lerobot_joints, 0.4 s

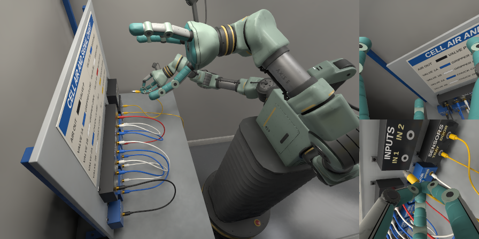R joints 56 49 -22 101 78 -98 -115, 655 -389 1105, 81 4 -59, -58 21 -78, 0, tips 0 -2 147, 5 6 148, -5 5 149. L joints 139 11 -95 67 -139 81 -51, 655 40 1535, 98 0 -17, 0 -100 0, 142, tips 0 82 147, 71 -41 147, -71 -41 147. Torso joints 360. Base. Camera 675 392 1732, -20 -64 -74, -97 21 8
{"right_j1.pos": 56.3, "right_j2.pos": 48.8, "right_j3.pos": -22.3, "right_j4.pos": 100.9, "right_j5.pos": 78.1, "right_j6.pos": -98.5, "right_j7.pos": -115.2, "right_grip.pos": 0, "right_thumb_x.pos": 0.0, "right_thumb_y.pos": -1.6, "right_thumb_z.pos": 146.9, "right_index_x.pos": 5.4, "right_index_y.pos": 6.0, "right_index_z.pos": 147.9, "right_middle_x.pos": -4.9, "right_middle_y.pos": 5.5, "right_middle_z.pos": 148.8, "left_j1.pos": 139.1, "left_j2.pos": 10.7, "left_j3.pos": -95.5, "left_j4.pos": 66.8, "left_j5.pos": -138.5, "left_j6.pos": 81.4, "left_j7.pos": -51.0, "left_grip.pos": 100, "left_thumb_x.pos": 0.0, "left_thumb_y.pos": 82.0, "left_thumb_z.pos": 146.6, "left_index_x.pos": 71.1, "left_index_y.pos": -41.0, "left_index_z.pos": 146.5, "left_middle_x.pos": -71.1, "left_middle_y.pos": -41.0, "left_middle_z.pos": 146.5, "t1.pos": 360.4, "forward.pos": 0.0, "left.pos": 0.0, "turn_left.pos": 0.0}

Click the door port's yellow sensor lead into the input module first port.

{"right_j1.pos": 56.5, "right_j2.pos": 43.3, "right_j3.pos": -24.5, "right_j4.pos": 93.4, "right_j5.pos": 67.6, "right_j6.pos": -91.6, "right_j7.pos": -131.0, "right_grip.pos": 47, "right_thumb_x.pos": 0.0, "right_thumb_y.pos": 35.9, "right_thumb_z.pos": 112.9, "right_index_x.pos": -36.3, "right_index_y.pos": -21.5, "right_index_z.pos": 95.3, "right_middle_x.pos": 39.2, "right_middle_y.pos": -23.1, "right_middle_z.pos": 92.2, "left_j1.pos": 139.2, "left_j2.pos": 10.6, "left_j3.pos": -95.5, "left_j4.pos": 66.7, "left_j5.pos": -138.5, "left_j6.pos": 81.5, "left_j7.pos": -51.1, "left_grip.pos": 100, "left_thumb_x.pos": 0.0, "left_thumb_y.pos": 82.0, "left_thumb_z.pos": 146.6, "left_index_x.pos": 71.1, "left_index_y.pos": -41.0, "left_index_z.pos": 146.5, "left_middle_x.pos": -71.1, "left_middle_y.pos": -41.0, "left_middle_z.pos": 146.5, "t1.pos": 360.0, "forward.pos": 0.0, "left.pos": 0.0, "turn_left.pos": 0.0}
